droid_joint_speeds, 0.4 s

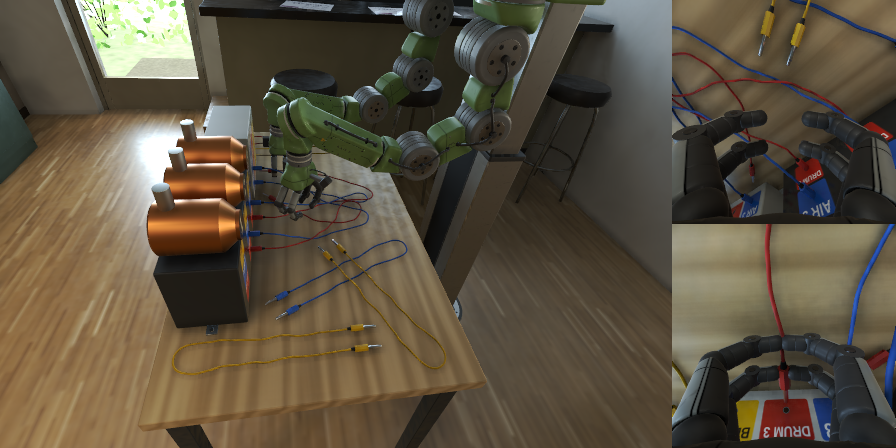R joints -14 3 41 60 134 128 59, 533 -83 20, 3 0 -100, 0 100 0, 0, tips 18 -7 129, 18 5 130, -18 11 129, -18 -12 129. L joints 2 -14 63 66 111 157 -23, 479 216 97, -1 1 -100, 68 74 0, 33, tips 18 25 131, 18 -25 130, -18 -25 131, -18 25 131. Torso joints 710. Base. Camera 515 921 672, -14 -74 -66, -99 13 6

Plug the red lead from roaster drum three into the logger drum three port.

[0.00, 0.07, -0.03, -0.05, 0.01, -0.01, 0.01, 1.00, 0.000, 0.000, 0.000, 0.000, 0.000, 0.000, 0.000, 0.000, 0.000, 0.000, 0.000, 0.000, 0.00, 0.00, 0.00, 0.00, 0.00, 0.00, 0.00, 0.73, 0.000, 0.000, 0.000, 0.000, 0.000, 0.000, 0.000, 0.000, 0.000, 0.000, 0.000, 0.000, 0.000, 0.000, 0.000, 0.000]
